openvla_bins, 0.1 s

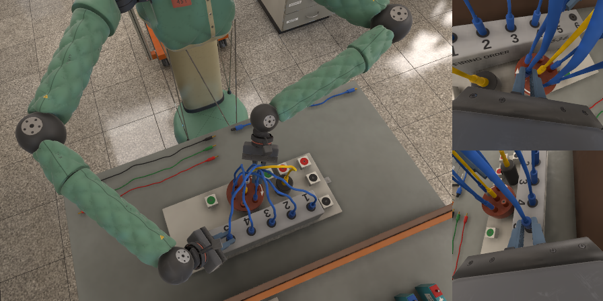R 5 263 905, 62 -9 78, 58 72 -38, 16. L 103 96 997, -7 94 34, -99 -12 12, 11. Base. Camera 1952, -6 -43 -90

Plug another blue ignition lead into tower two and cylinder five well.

129 128 128 128 128 128 1 129 128 129 128 128 128 0 128 128 128
